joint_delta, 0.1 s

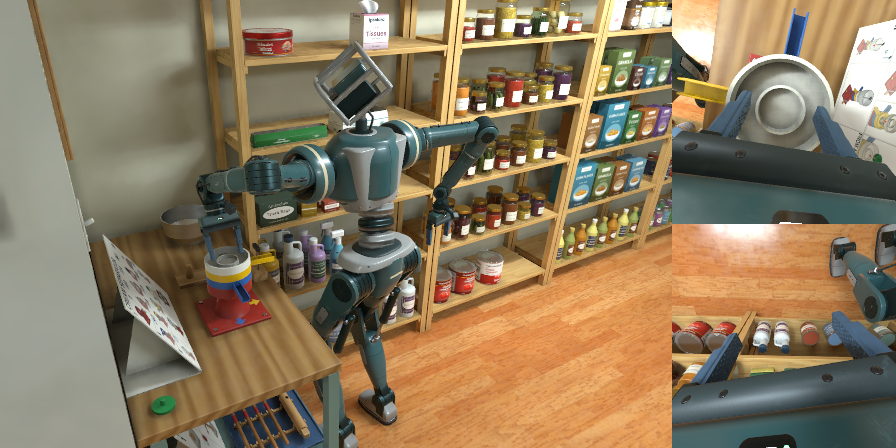R joints 72 129 -147 124 43 -29 17, -4 -449 756, -1 0 -100, 0 100 0, 110. L joints 57 129 -73 134 97 -90 -7, 111 481 999, -35 6 -94, 23 97 -2, 76. Torso joints 419. Base. Camera -1058 1156 1751, 64 -62 -45, -69 -72 0

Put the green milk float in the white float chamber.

R501500499500500500500500 L507526509444553465534460 B500500500
